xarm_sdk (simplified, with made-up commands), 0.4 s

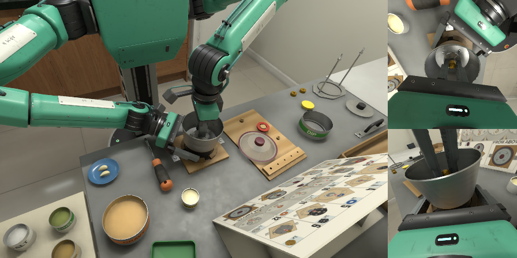R 559 0 38, 63 73 -26, 76 -65 -1, 110. L 559 2 94, 0 0 -100, -96 29 0, 18. Base. Camera 906 -230 550, -58 35 -74, 46 89 6
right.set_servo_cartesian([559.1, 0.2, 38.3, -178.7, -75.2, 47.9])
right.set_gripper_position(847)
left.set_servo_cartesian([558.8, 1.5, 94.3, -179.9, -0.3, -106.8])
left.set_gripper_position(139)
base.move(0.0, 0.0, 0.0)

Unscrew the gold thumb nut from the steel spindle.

right.set_servo_cartesian([559.2, 0.4, 38.5, -178.7, -75.2, 47.9])
left.set_servo_cartesian([558.5, 1.6, 91.5, -179.5, 0.0, -122.8])
left.set_gripper_position(92)
